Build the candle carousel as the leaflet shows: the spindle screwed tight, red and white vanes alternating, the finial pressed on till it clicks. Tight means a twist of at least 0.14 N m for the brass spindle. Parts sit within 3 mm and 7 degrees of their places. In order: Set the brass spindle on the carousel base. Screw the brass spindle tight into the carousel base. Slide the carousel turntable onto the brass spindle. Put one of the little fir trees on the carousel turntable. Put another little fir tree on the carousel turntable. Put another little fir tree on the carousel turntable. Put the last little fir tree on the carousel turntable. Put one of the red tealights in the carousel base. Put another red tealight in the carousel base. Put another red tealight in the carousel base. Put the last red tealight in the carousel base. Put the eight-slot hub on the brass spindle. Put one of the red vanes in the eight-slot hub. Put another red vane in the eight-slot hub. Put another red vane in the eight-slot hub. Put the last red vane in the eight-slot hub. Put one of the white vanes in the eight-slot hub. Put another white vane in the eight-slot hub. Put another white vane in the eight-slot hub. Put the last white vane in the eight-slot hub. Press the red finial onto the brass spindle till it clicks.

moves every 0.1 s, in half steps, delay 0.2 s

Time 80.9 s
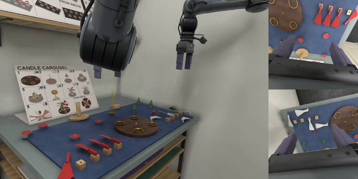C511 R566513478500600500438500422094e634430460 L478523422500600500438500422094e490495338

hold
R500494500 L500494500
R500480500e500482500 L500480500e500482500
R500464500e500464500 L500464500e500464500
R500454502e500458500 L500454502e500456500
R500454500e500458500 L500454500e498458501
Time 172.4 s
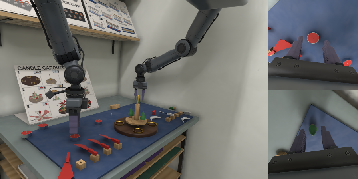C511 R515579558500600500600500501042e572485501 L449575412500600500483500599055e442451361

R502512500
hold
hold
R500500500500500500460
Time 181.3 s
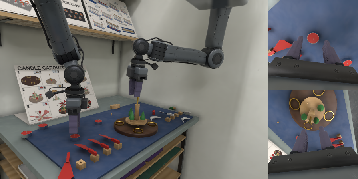C511 R506544450495600503555506416033e596496471 L449575412500600500483500599055e442451361

R554534599502542509500
R556536602502542509500
R559538598502540507500
R559538597503540505500
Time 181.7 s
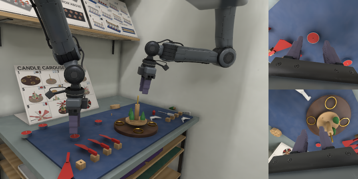C511 R518546471489599507527510404033e614494474 L449575412500600500483500599055e442451361

R561538599505540503500
R563538597506538501500
R565540596506538499500e501496453
R566542592507538498500
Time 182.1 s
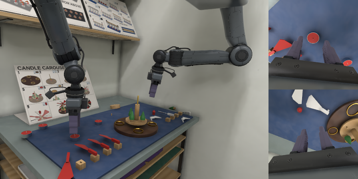C511 R531554493488598513496512401033e625491463 L449575412500600500483500599055e442451361

R568542593508538494500
R573542592508538492500
R573542592508536492500
R572542585509536490500
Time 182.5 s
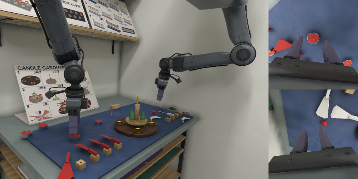C511 R546563513495598520468517407033e623491455 L449575412500600500483500599055e442451361

R565540579506532491500
R559536572506526493500
R543532552503516495500
R526526535
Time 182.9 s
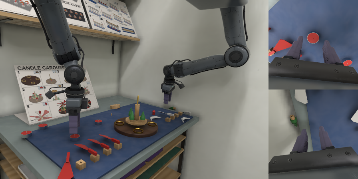C511 R563573533507597525446525420033e619492459 L449575412500600500483500599055e442451361

R512516517
hold
R500500500502502500500
hold
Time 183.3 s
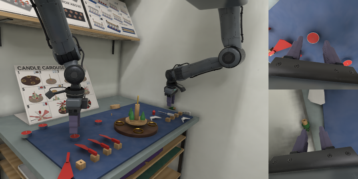C511 R569578541511596525441527424033e616493461 L449575412500600500483500599055e442451361

R500500500500500500500
R500502500
R506512508
R513522515
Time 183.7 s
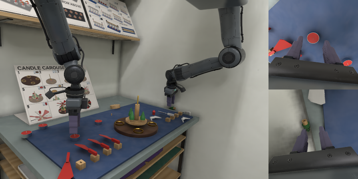C511 R570578541511596526440527425033e616493461 L449575412500600500483500599055e442451361

R513524515
R506522510
R503512505
hold
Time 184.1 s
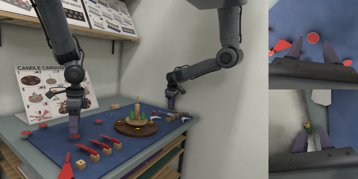C511 R572583544511596526440527425033e614494462 L449575412500600500483500599055e442451361

hold
R502502500
R501504502
R501506502
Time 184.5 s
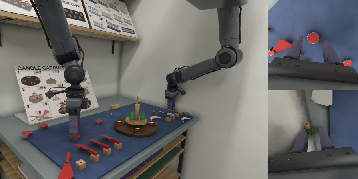C511 R572584544511596526440527425033e613494463 L449575412500600500483500599055e442451361

hold
R500502500
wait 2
R499504498
R497504495
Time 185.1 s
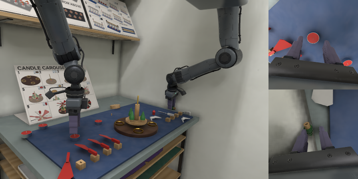C511 R572584544512596526440528425033e613494463 L449575412500600500483500599055e442451361

R496504493
R494504490
R492504490
R492504490
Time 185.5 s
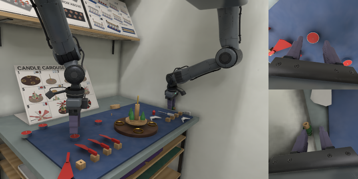C511 R571584544512596526440528425033e614494463 L449575412500600500483500599055e442451361

R492504492
R492506490
R490506489
R490508489
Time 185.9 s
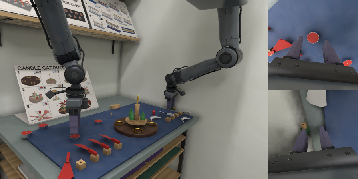C511 R570584542512596526440528425034e614494463 L449575412500600500483500599055e442451361

hold
hold
hold
R495504497495500505500
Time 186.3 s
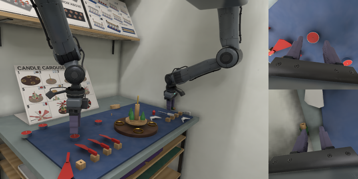C511 R570584541512596527440529425033e614494463 L449575412500600500483500599055e442451361

R491506494490498508500
R490506491487498509500
R486508488489498510500
R486508488491498510500
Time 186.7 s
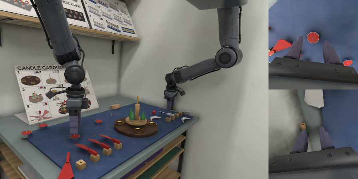C511 R570584541510597523440524424033e613494462 L449575412500600500483500599055e442451361

R488510489492498508500
R491510494494500507500
R495510497495500505500
R497504497
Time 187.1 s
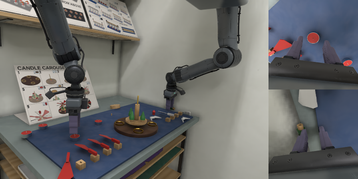C511 R567584538505598517439517422033e609495459 L449575412500600500483500599055e442451361

R497504497
hold
R497504497500500502500
hold
hold
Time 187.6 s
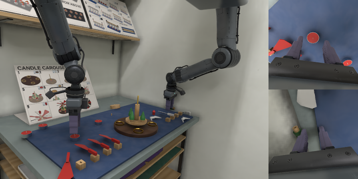C511 R567585538504599515439514422033e607495458 L449575412500600500483500599055e442451361

R492496508505500495478
R485490521511502490500
R484486531513502489500
R491486531512500486500
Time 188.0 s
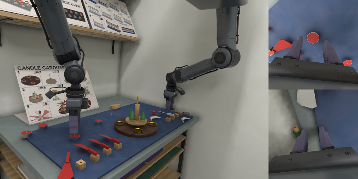C511 R567585539505599516439516422033e608495459 L449575412500600500483500599055e442451361

R494492532512500484500
R496496534514502485500
R499500531511502488500
R502506525509500490500
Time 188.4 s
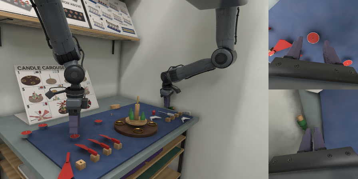C511 R564582545515596525441529425011e611494470 L449575412500600500483500599055e442451361

R504510517506500493500
R504512509
R501508502
hold
